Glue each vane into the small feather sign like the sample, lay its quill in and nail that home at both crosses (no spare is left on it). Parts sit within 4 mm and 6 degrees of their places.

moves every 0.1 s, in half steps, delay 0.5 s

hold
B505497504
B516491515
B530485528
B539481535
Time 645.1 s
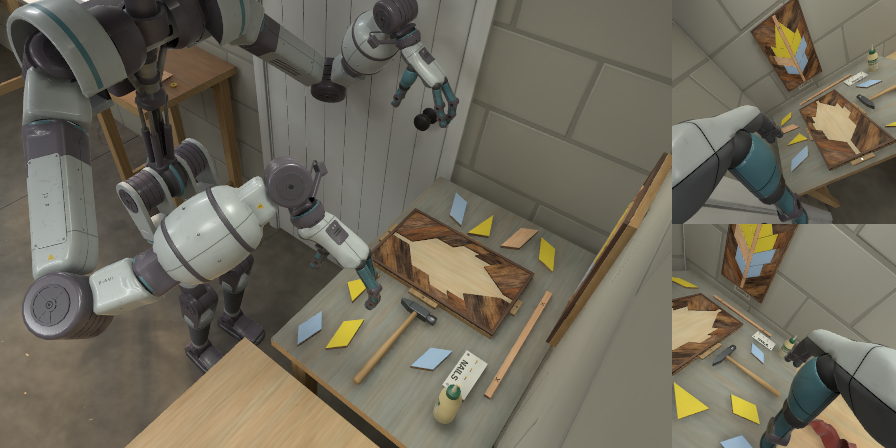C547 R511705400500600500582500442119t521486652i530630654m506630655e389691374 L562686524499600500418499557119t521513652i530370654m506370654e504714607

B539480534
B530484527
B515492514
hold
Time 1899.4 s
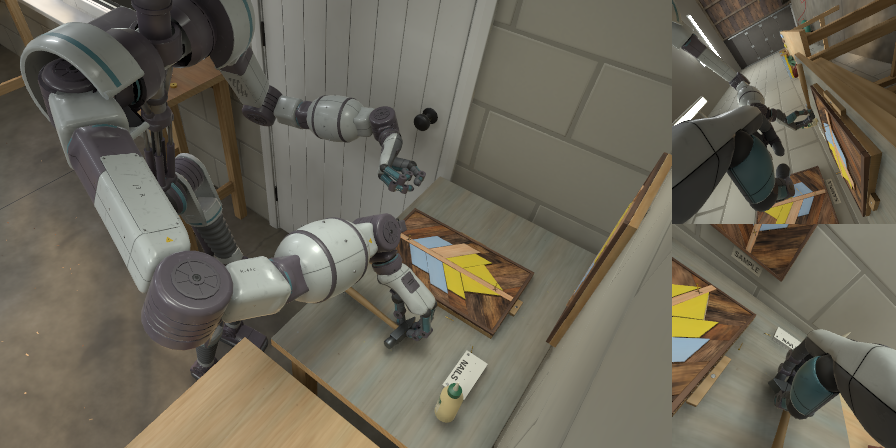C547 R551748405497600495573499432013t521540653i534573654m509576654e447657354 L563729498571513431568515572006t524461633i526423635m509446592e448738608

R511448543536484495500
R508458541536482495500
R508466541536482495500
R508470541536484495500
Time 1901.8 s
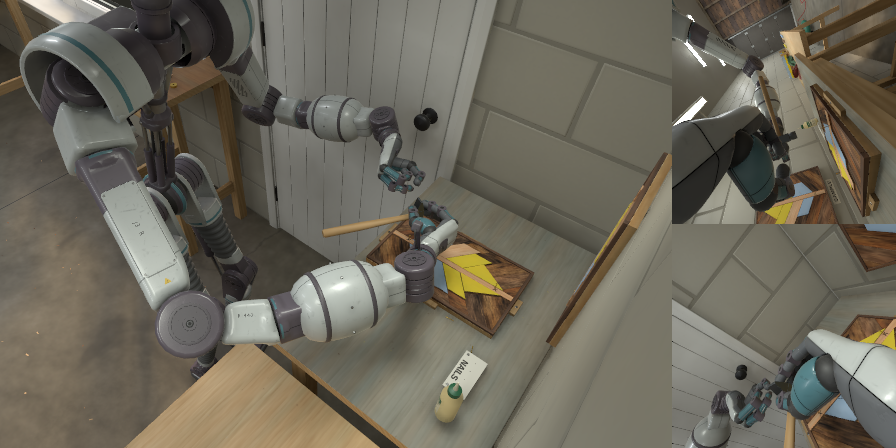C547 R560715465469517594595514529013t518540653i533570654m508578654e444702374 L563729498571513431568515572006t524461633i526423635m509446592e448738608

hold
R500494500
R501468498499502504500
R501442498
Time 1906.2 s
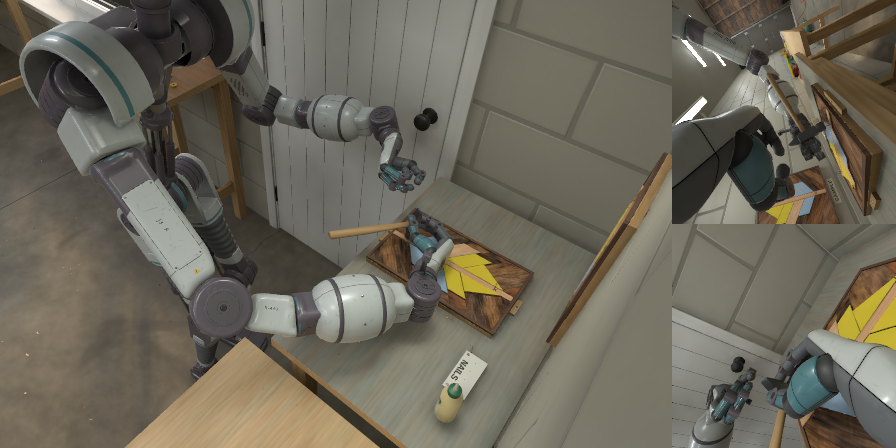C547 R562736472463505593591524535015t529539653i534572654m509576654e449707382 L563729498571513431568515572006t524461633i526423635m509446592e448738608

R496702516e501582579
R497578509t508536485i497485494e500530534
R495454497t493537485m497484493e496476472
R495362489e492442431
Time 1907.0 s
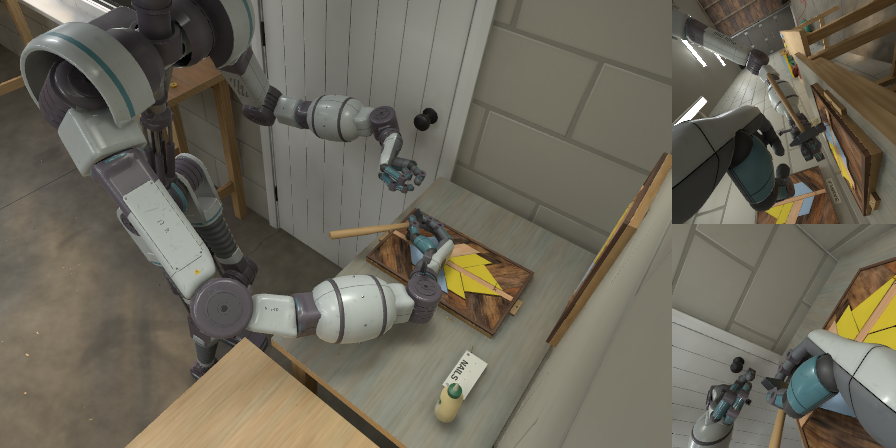C547 R563738472463505593591523535015t535539653i534574654m511575654e449709385 L563729498571513431568515572006t524461633i526423635m509446592e448738608

hold
hold
R497476497505500496500t505535485m498481491
R499450496507500489500
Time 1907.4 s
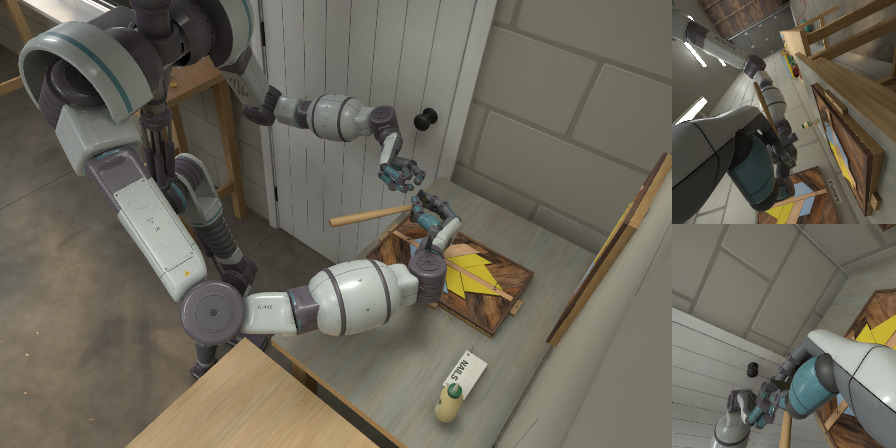C547 R562718470463506593591524535014t526540653i533572654m510577655e449702378 L563729498571513431568515572006t524461633i526423635m509446592e448738608

R501444496507500488500t507535485
R499458496506500492500e496498495
R499476496505500496500e496498495
R500510500e497506505
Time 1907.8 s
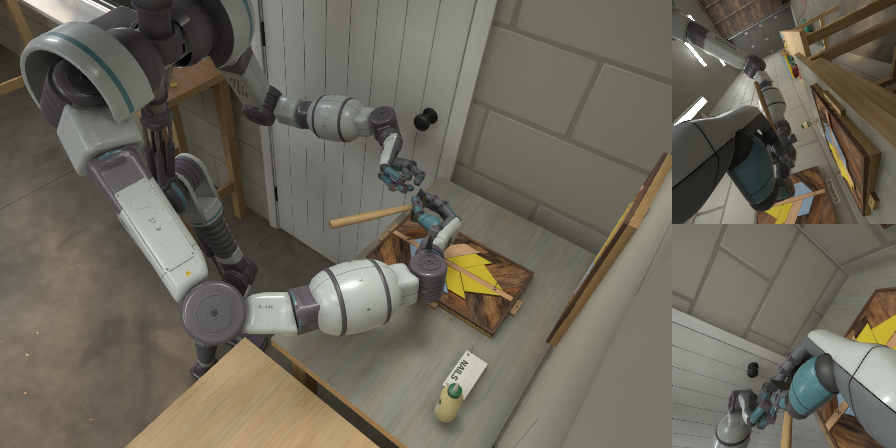C547 R562717470463506593591523535014t526540653i533572654m510577655e449702378 L563729498571513431568515572006t524461633i526423635m509446592e448738608

R498618509t506535486e495546541
R496730516e498586586
R493716519e502580583
R497598511t504534486m498486493e502534541
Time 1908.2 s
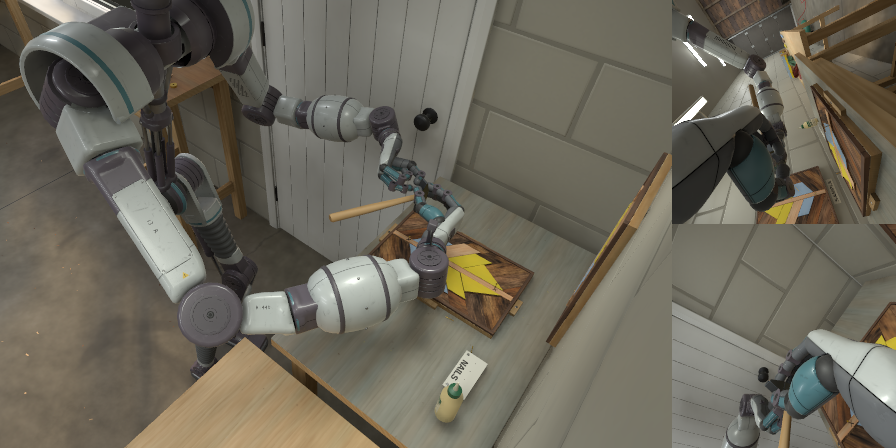C547 R562706469463504593592514536014t528540653i533572654m510576654e448701377 L563729498571513431568515572006t524461633i526423635m509446592e448738608

R503448495e497476476
R500330485t498532487m498489495e491436421
R504264480e499408406
R500344487e504434444
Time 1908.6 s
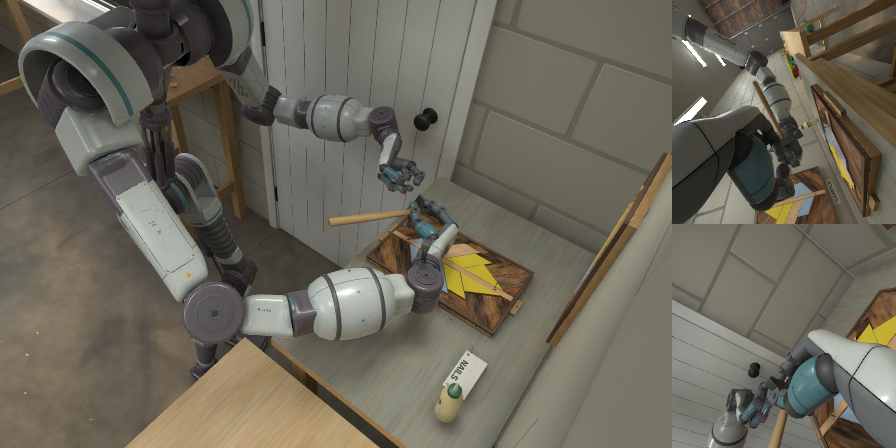C547 R561738471463503593592514536013t531540653i533572654m510574653e448715390 L563730498571514431567515572006t524461633i526423635m509446592e448738608

R498492501e498496494
R500644513e495560547
R501734516e502588589
R494692516e502568579
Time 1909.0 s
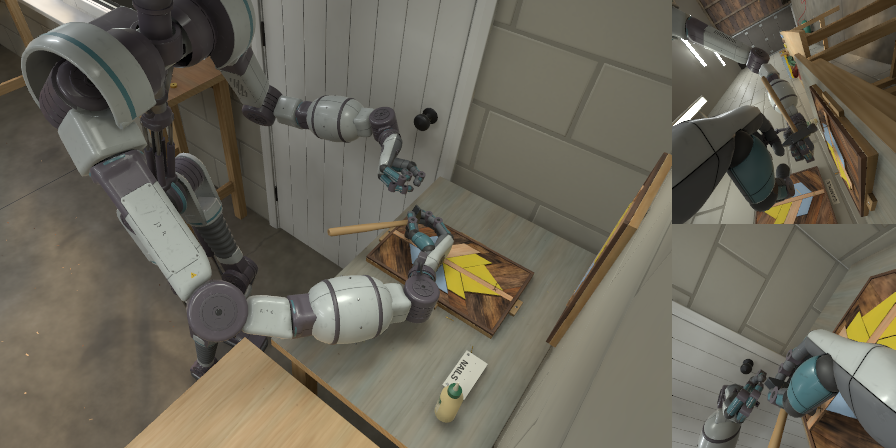C547 R562718470463503593592513536012t534541653i533573654m509574653e448704379 L563728498571513431568515572006t524461633i526423635m509446592e448738607

R496568507e501522531
R500422492t488531488i497484494e494466460
R501306483e493428412
R507268481e500410410
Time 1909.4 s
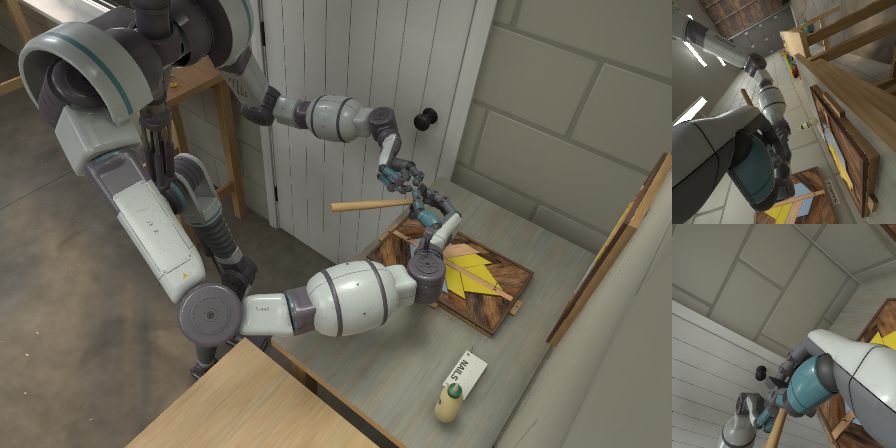C547 R562726470463504593592514536012t534541653i533573654m508573653e448712387 L563729498571513431568515572006t524461633i526423635m509446592e448738608

R501366489t499531487m499483492e503442453
R497522503t502532487i498484494m499481491e497510503
R500656513t503532487e495564554
R499730517t504533486e502586591
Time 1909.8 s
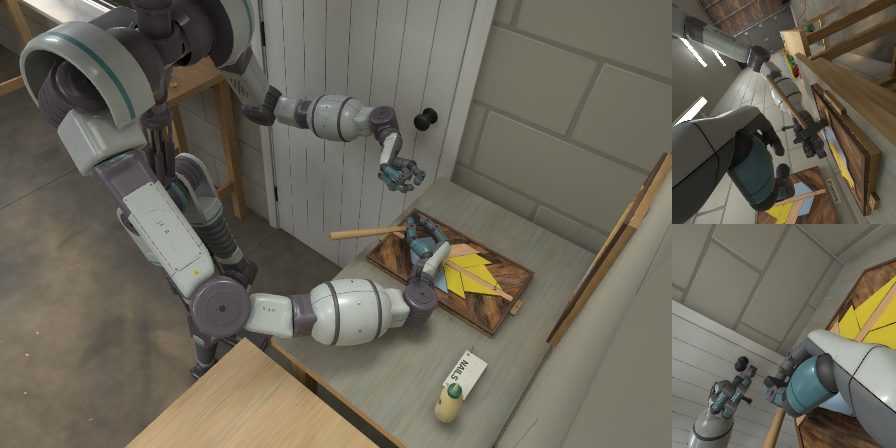C547 R562731471463502593592514536013t532541653i533573654m508575654e448709383 L563730498571513431568516572006t524461633i526423635m509446592e448738608

R496672514e503560572
R497550505e501514523
R497420490t491534486i497482493m499485493e491466455
R501302481e489426407
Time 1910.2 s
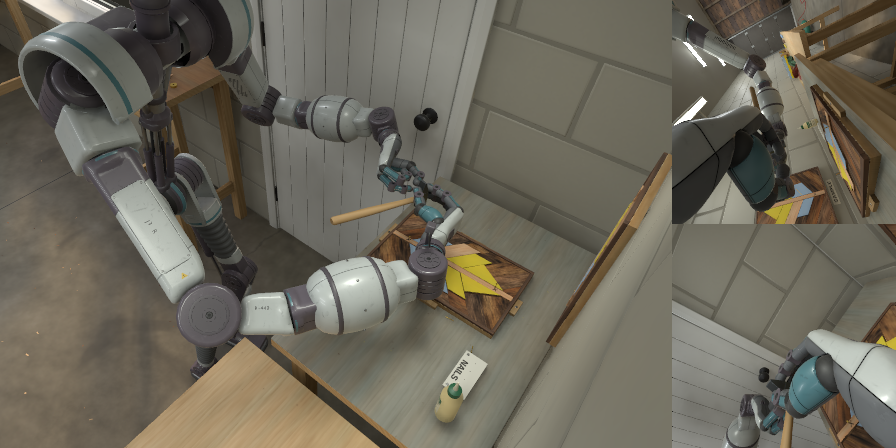C547 R562715470463504593592514536013t528541653i533573654m508577654e448708382 L563729498571513431568515572006t524461633i526423635m509446592e448738608

R507272481t497533486i497484494e501410412
R499374490t502533486m500481491e503444455
R495538506e497516509
R500668513t504533486m499480491e497568559
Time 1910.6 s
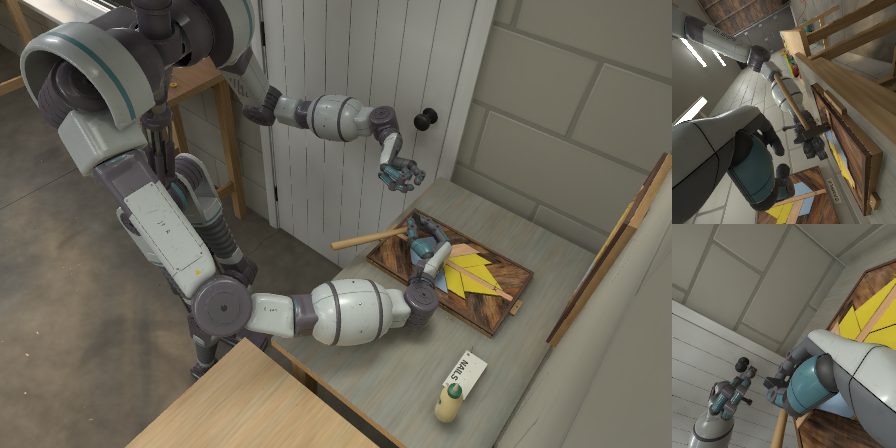C547 R562740472463502593592513536013t534541653i534574655m508575654e448713389 L563729498571513431568515572006t524461633i526423635m509446592e448738608

R499728517e502584591
R495660512t505533486e503556568
R499536504e501510516
R497432488t493535486i496482493m500484493e491470457
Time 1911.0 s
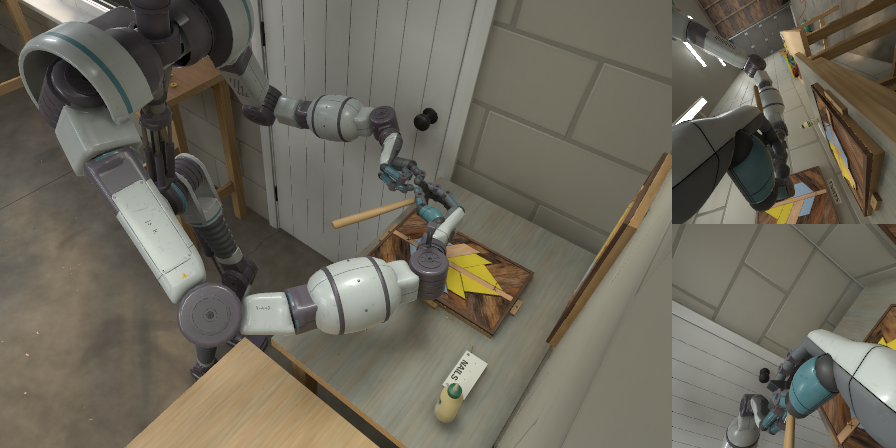C547 R562709469463504593592514536013t526542653i534572654m509578654e448704379 L562729498571513431568515572006t524461633i526423635m509446592e448738607

R501350483e489444422
R506352486e496442438
R500436494t502534486i498485494m499482492e499472475
Re497500497
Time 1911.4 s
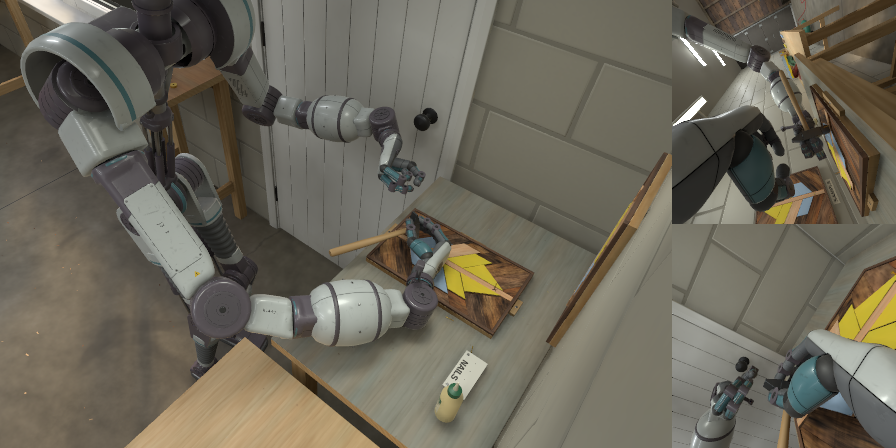C547 R562740472463502593592512536014t534540653i534574655m508576654e449715392 L563728498571513431568515572006t524461633i526423635m509446592e448738608

hold
Rt504532486
hold
R496514501501500504500t505532486
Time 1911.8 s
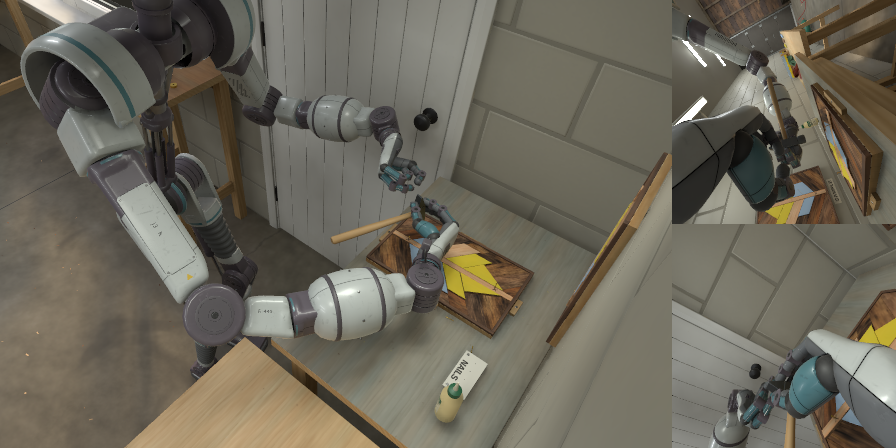C547 R562719470463504593592513536014t526541653i533572654m509578655e448707381 L563728497571513431568515572006t524461633i526423635m509446592e448738607

R495534506504502507500t506533486m499481491
R497554509507502510500e496524522
R497560511508500512500t506534485i497484493m498481491e500526527
R498548509505500509500e501518525
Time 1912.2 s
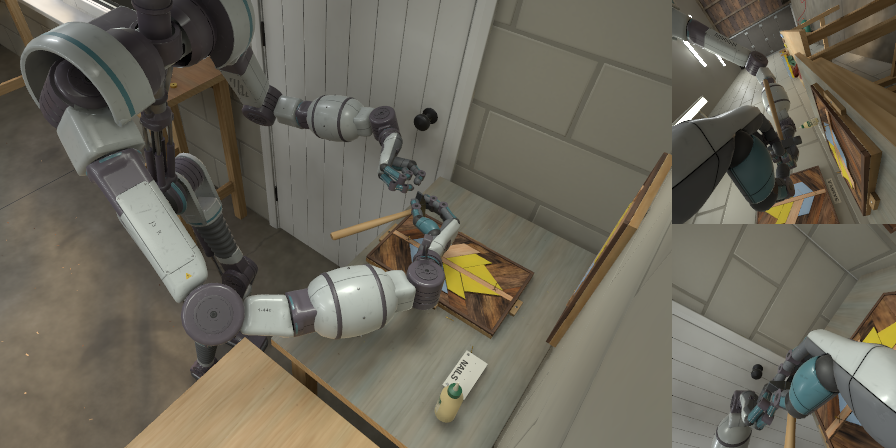C547 R562719470463503593592513536013t526541653i534572654m509578655e448707381 L563729498571513431568515572006t524461633i526423635m509446592e448738608

R497538505504500505500e500514515
R499522502t506534485e500506508
R498522501499500502500
R500512500
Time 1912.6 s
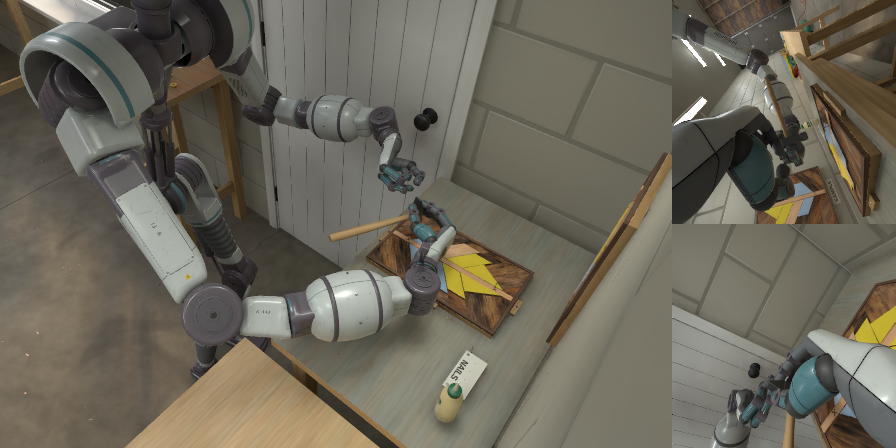C547 R561727471464498593592517536013t527541653i534572654m510578654e447712386 L563729498571513431568515572006t524461633i526423635m509446592e448738608

R500508500
Rt506534485i497482493
hold
hold
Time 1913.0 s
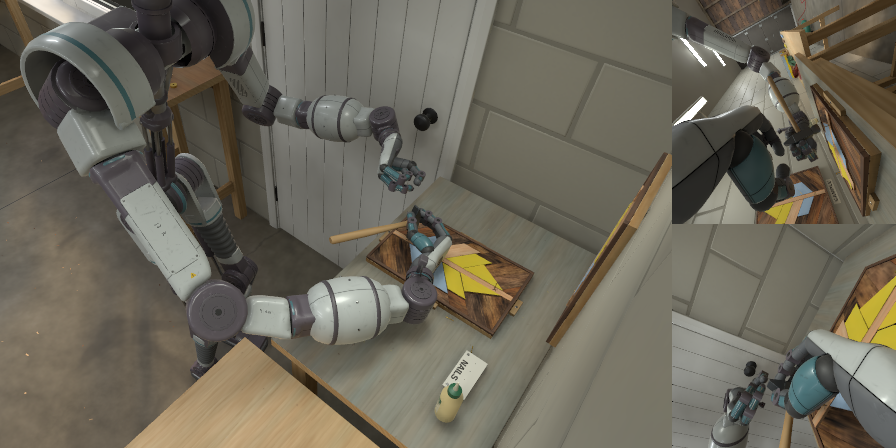C547 R561734472464494593591519536013t529542653i534573654m507576654e447714389 L563729498571513431568515572006t524461633i526423635m509446592e448738608

R500472500
R500446500
R499436498
R498448501t505534485e498480478
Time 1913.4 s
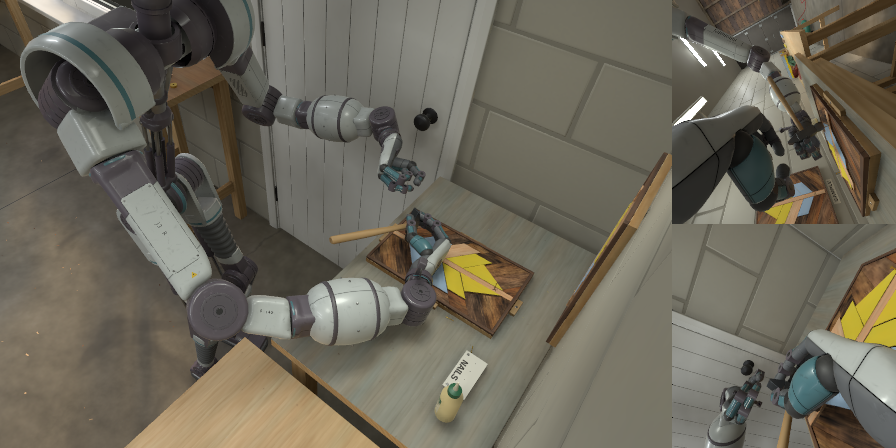C547 R561736472464495593591519536012t530542653i534573654m507576654e447714389 L563729498571513431568515572006t524461633i526423635m509446592e448738608

R498470501e500486485
Re500494494
hold
hold
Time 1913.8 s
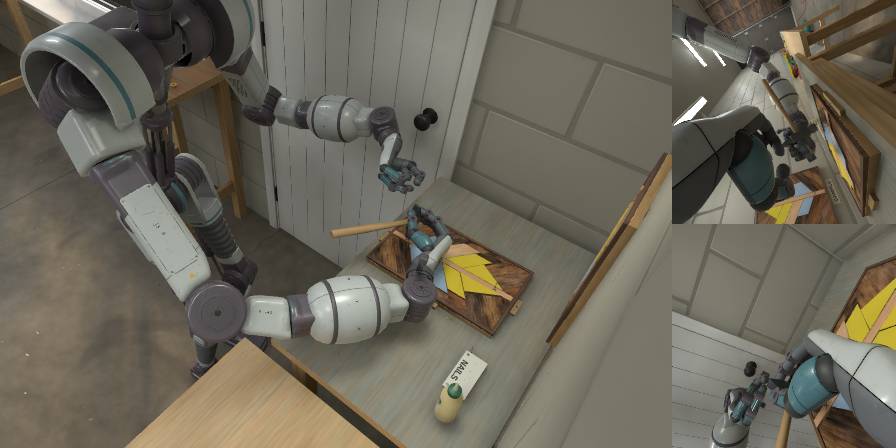C547 R561728472464495593591519536012t531542652i534573654m507575653e447712386 L563729498571513431568515572006t524461633i526423635m509446592e448738608

R500480494496502501500
R497466484490504501500
R495466468479508500500
R491480457471512500500e475440428
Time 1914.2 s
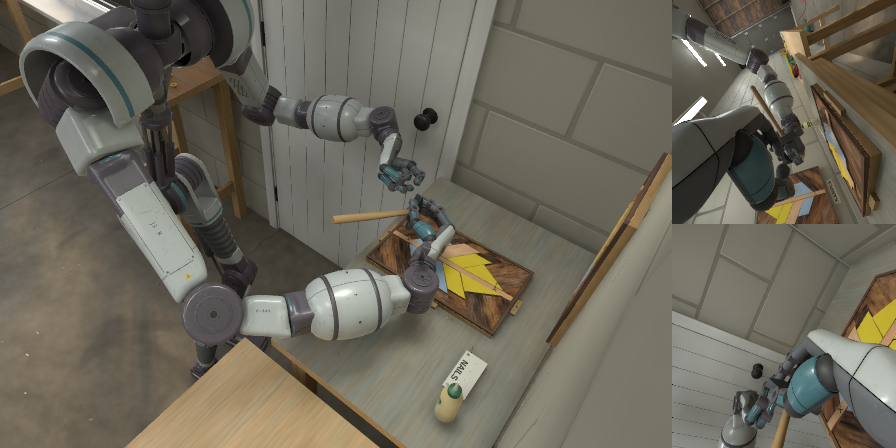C547 R561723472464495593591519536011t533542652i534573654m507574653e447710384 L563729498571513431568515572006t524461633i526423635m509446592e448738608

R490484451467514501500e473430424
R492484452467514501500e475426430
R493484454467514501500e479422435
R491488455467514501500e480420441
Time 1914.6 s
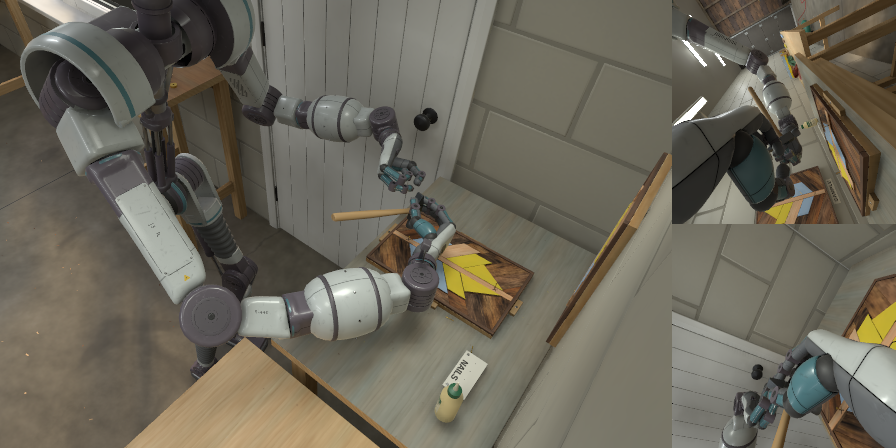C547 R561719470466500594592521533010t534542652i534573654m507574653e445705377 L563729498571513431568515572006t524461633i526423635m509446592e448738608

R490492453466514500500e482418447
R493494454466514500500e486416452
R493498454467514501500i496482493m500486494e488418460
R493500456467512501500e490420465
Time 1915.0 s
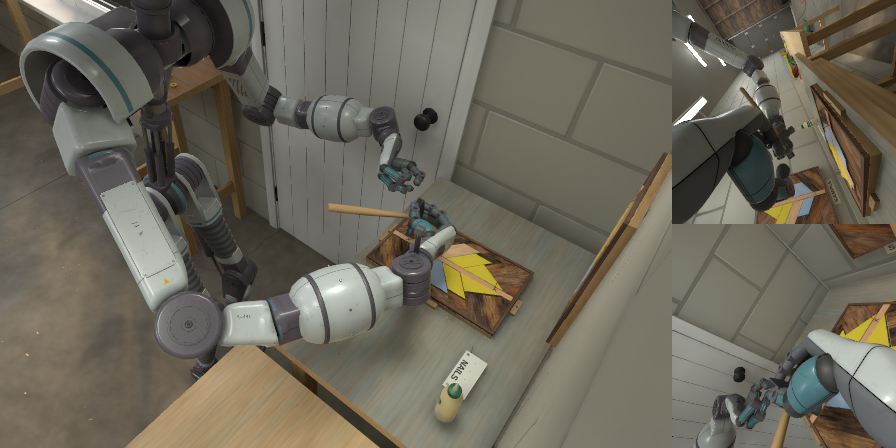C547 R560717460476522595595526518010t534542652i534573654m507574653e440690363 L563729498571513431568515572006t524461633i526423635m509446592e448738607

R493500456465512500500e491420471
R491506457465514502500e493428477
R491510457467514501500t501532486e494438481
R491516457467514501500e496450487
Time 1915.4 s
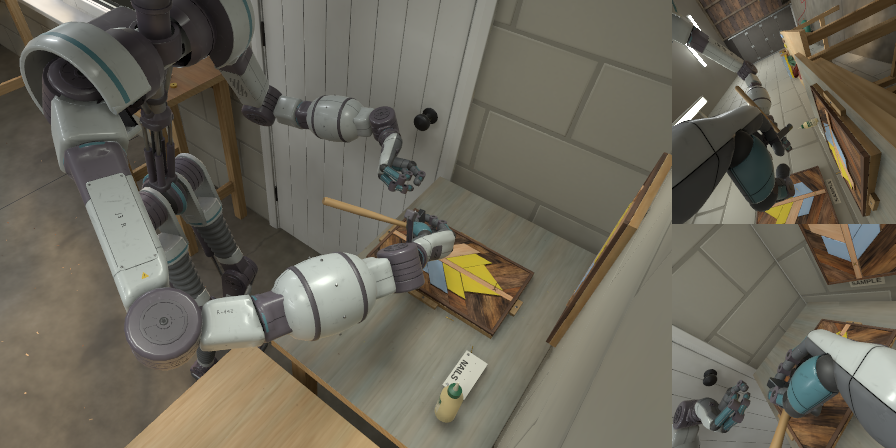C547 R559717450487544589596528500010t534542652i534573654m507573653e436674352 L563729498571513431568515572006t524461633i526423635m509446592e448738608

R491522457467514501500e497464490
R494522458467512501500i497483493m500489494e498474494
R494526458467512501500t499531487e501484498
R494526458465514502500e502490499
